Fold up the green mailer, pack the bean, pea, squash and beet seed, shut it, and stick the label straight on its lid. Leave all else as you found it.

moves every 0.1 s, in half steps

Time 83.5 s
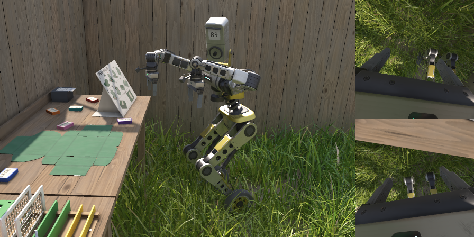C521 R463648751500600500466500594110e478604821 L525640673500600500466500594110e594605661

hold
R500496500 L500496500
R500488500e500488500 L500488500e500488500
R500476500e500476500 L500478500e500476500
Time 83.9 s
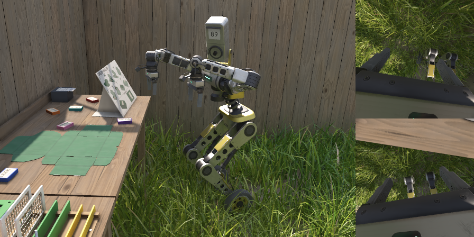C521 R463646751500600500466500594110e478603821 L525638673500600500466500594110e594604662

R500466500e500466500 L500466500e500466500
R500458500e500460500 L500458500e500460500
R500448500e502454499 L500448500e498454501
R500452500e502456499 L500452500e498456501
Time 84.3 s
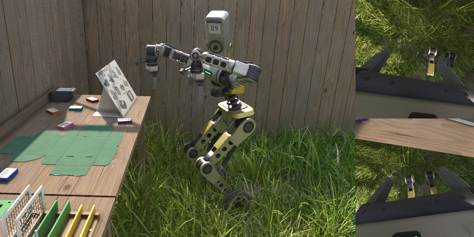C521 R463636751500600500466500594110e478594821 L525628673500600500466500594110e594595662

R500458500e500460500 L500458500e500460500
R500462500e500460500 L500462500e500460500
R500460500e500458500 L500460500e500460500
R500458500e500458500 L500458500e500458500
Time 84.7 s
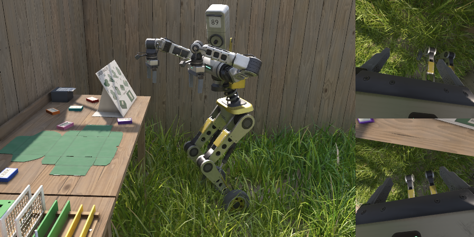C521 R463627751500600500466500594110e478585821 L525619673500600500466500594110e594587662

R500458500e500458500 L500458500e500458500
R500462500e500460500 L500460500e500460500
R500460500e500460500 L500460500e500460500
R500458500e500460500 L500460500e500460500
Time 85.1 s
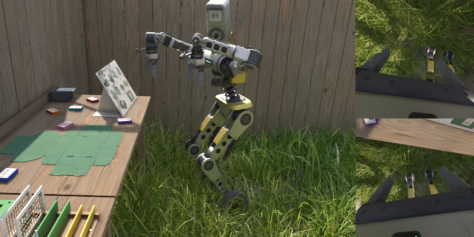C521 R463620751500600500465500594110e478576821 L525612673500600500466500594110e594578662

R500462500e500462500 L500462500e500460500
R500466500e500462500 L500464500e500462500
R500462500e500462500 L500462500e500462500
R500460500e500462500 L500462500e500462500
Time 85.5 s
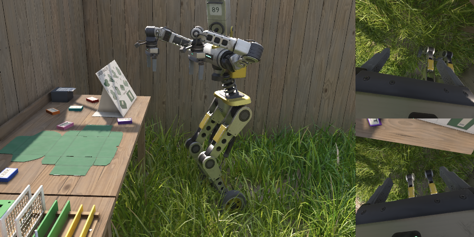C521 R463611751500600500466500594110e478568821 L525603673500600500466500594110e594569662

R500464500e500462500 L500464500e500462500
R500464500e500462500 L500462500e500462500
R500466500e498464501 L500466500e502464499
R500474500e496466502 L500474500e501466497
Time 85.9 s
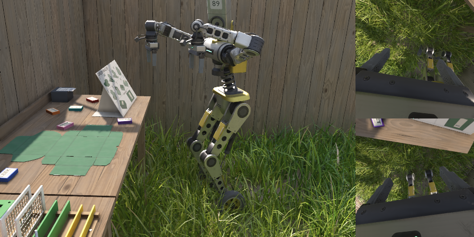C521 R463603751500600500466500594110e478560821 L525595673500600500466500594110e594561662

R500486500 L500486500e501480497
hold
R500500500 L500500500
hold
hold
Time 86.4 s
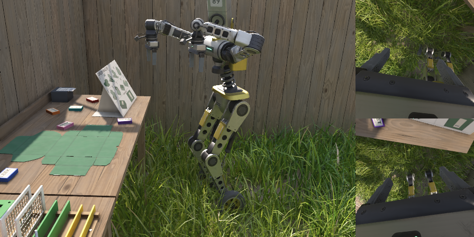C521 R463602751500600500466500594110e478557821 L525594673500600500466500594110e594558661

hold
B501500502
B503500509
B506500520
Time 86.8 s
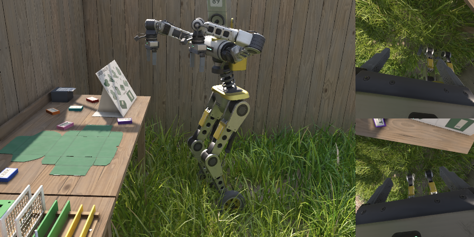C521 R463601749500600500464500593110e477557820 L527593672500600500464500593110e595558661

B509500531
R501500497 L501500497 B511501541
B514501549
L502500499 B516501557
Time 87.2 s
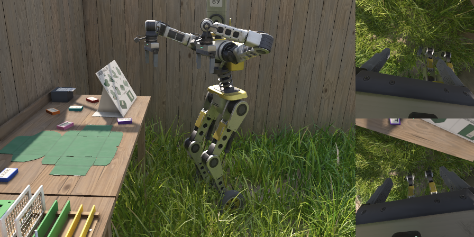C521 R464601732500600500452500588110e470557806 L538593664500600500452500588110e605559662

R499500498 B518501565
L502500499 B520501571
B522501575
B523501577
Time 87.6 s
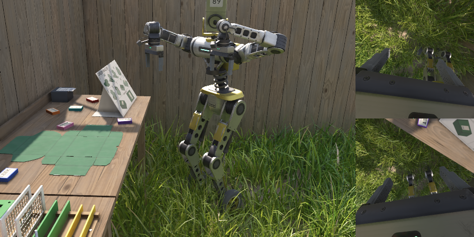C521 R471601705500600500434500575110e461557779 L558593655500600500434500575110e623559667

B523502579
B522502580
B522502579
B522502576
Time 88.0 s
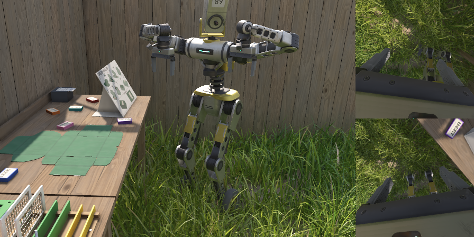C521 R485601677500600500418500557110e457557747 L581593649500600500418500558110e642559677

B521501572
B519501567
B517501560
B515501552
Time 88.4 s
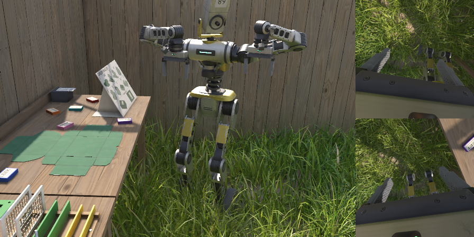C521 R501601658500600500408500540110e461557720 L601593649500600500409500541110e655559689

L498500499 B512501544
B509500535
B507500525
R497500501 B504500514
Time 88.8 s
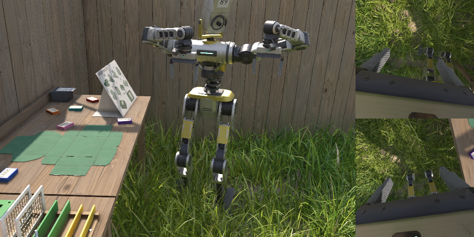C521 R510601650500600500405500531110e465557706 L610593651500600500405500532110e662559697

R496500500 L496500498 B503500504
B505500500
B512500499
B520500500
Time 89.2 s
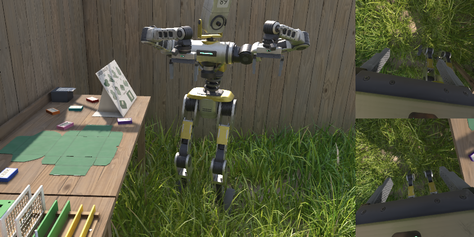C521 R509601647500600500405500531110e464557703 L609593647500600500405500532110e661558695

B528500500
B535500500
B542500500
B547500501
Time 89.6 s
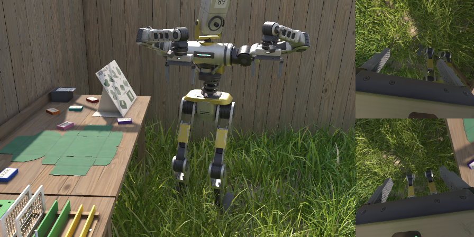C521 R504601631500600500405500531110e459557689 L604593632500600500405500531110e656558681

B552500501
B557500500
L500500500 B562500500
B566500500
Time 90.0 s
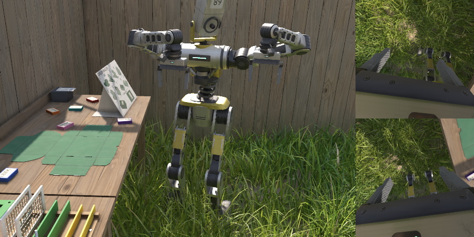C521 R496601607500600500405500531110e452557665 L596593608500600500405500531110e649558658

B568500500
B570500500
B571500501
B572500501
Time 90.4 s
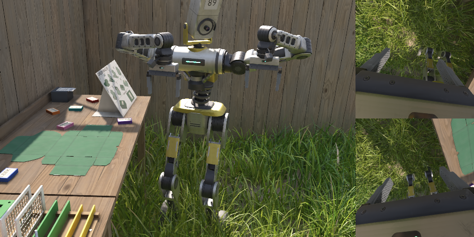C521 R487601577500600500405500531110e442557636 L587593579500600500405500531110e639558629

B571500500
B570500500
B569500500
B566500500
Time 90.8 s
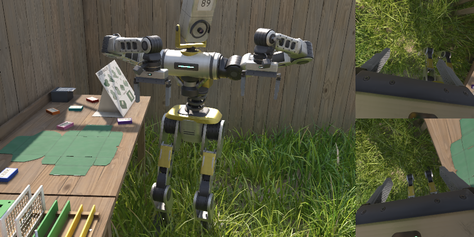C521 R477601548500600500405500531110e433557607 L577593550500600500405500531110e630558600

B563500500
B558500500
B554500500
B548500500
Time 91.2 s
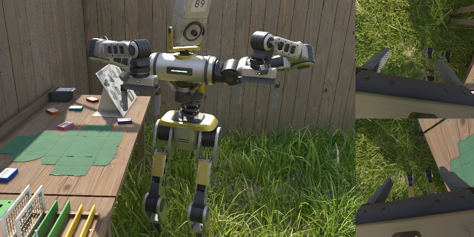C521 R470601525500600500405500531110e425557582 L570594526500600500405500531110e622558575

B543500501
B536500501
B529500500
B522500500
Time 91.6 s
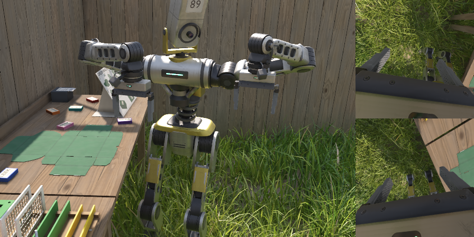C521 R465602510500600500405500531110e420557567 L565594512500600500405500531110e617558560

B515500500
B508500500
B502500497
B500500492
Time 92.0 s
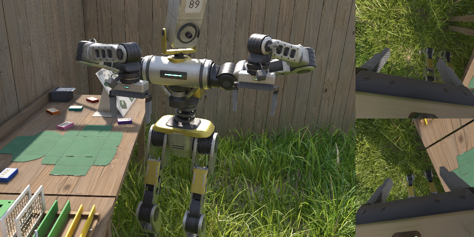C521 R464601508500600500405500531110e418557563 L564594509500600500405500532110e616558555

B500500484
B500500476
B501500468
R499500502 L498500499 B501500461
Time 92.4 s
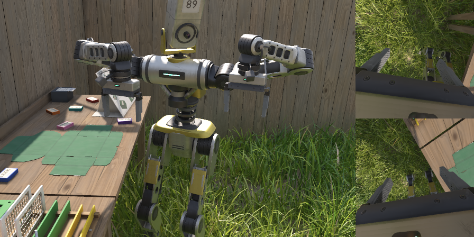C521 R455601512500600500408500539110e415557569 L555593505500600500408500539110e611558548

B501500454
R497500501 L498500499 B501500447
B501500441
B501500435
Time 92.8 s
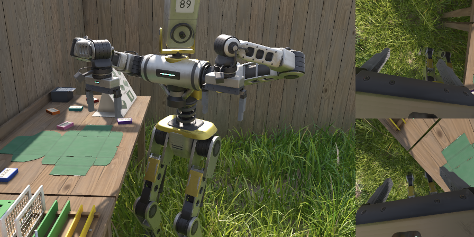C521 R437601522500600500415500553110e407557584 L534594498500600500416500554110e598558532

B501500431
B501500427
B501500423
L498500500 B501500420
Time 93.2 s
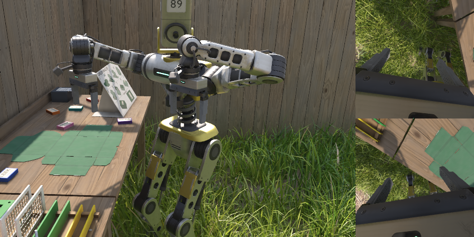C521 R416601539500600500430500571110e402557606 L506594494500600500430500571110e576558514

B501500419
B502500418
B502500417
B501500417
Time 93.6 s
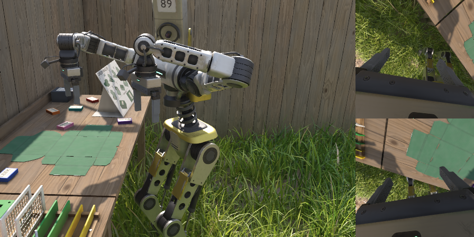C521 R399601563500600500450500586110e401557632 L474594497500600500450500587110e547558499

B501500418
B501500421
B501500424
R500500500 B501500427
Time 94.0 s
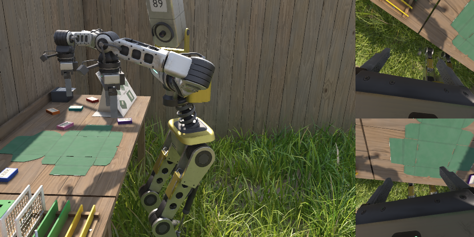C521 R388601590500600500471500596110e407557656 L445594508500600500472500596110e517558492

B501500431
B501500436
L502500499 B501500442
B501500448
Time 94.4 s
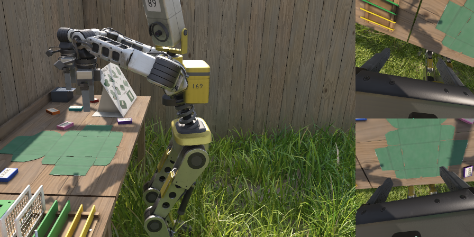C521 R385601610500600500488500599110e415557674 L427594519500600500488500599110e491558492

B501500455
B501500462
R500500497 B501500469
L501500499 B500500476
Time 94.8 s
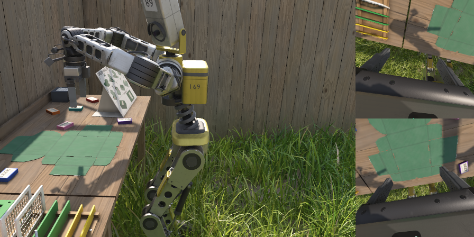C521 R384601625500600500501500600110e422557685 L415594530500600500501500600110e476558495

B500500484
B500500493
L501500499
hold
